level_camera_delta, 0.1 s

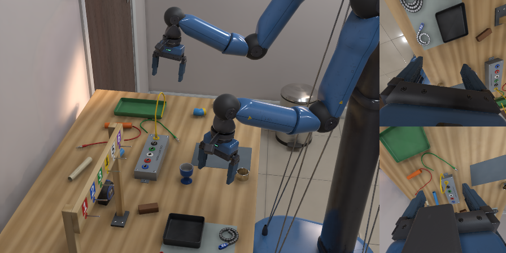R -78 846 1681, -12 99 -7, 95 10 -30, 94. L 85 912 1173, -10 100 -1, -79 -7 61, 94. Base. Camera 1109, 0 54 84, 100 -1 0

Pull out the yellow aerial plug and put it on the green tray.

R501500500500500500500 L501500500500500500500 B522514507
